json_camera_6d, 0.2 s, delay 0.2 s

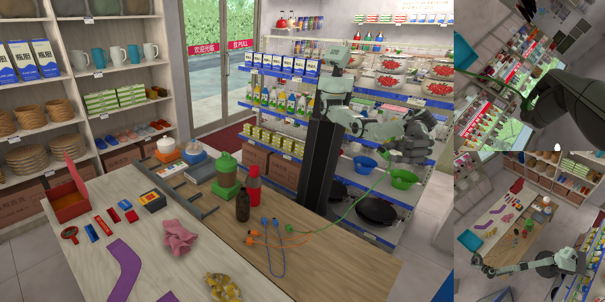R 483 7 737, -98 15 -14, 20 50 -84, 10, tips 21 36 148, 21 76 150, 8 54 76, -14 52 68. Base. Camera 1043, -1 -87 -49
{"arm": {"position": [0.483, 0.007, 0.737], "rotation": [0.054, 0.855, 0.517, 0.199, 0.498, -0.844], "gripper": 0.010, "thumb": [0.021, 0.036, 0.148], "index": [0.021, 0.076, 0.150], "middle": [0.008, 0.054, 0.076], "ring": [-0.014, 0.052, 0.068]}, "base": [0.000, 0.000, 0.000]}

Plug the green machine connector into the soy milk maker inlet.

{"arm": {"position": [0.471, -0.008, 0.732], "rotation": [0.038, 0.855, 0.517, 0.198, 0.500, -0.843], "gripper": 0.000, "thumb": [0.025, 0.061, 0.140], "index": [0.025, 0.053, 0.141], "middle": [0.008, 0.053, 0.076], "ring": [-0.014, 0.052, 0.068]}, "base": [0.000, 0.000, 0.000]}
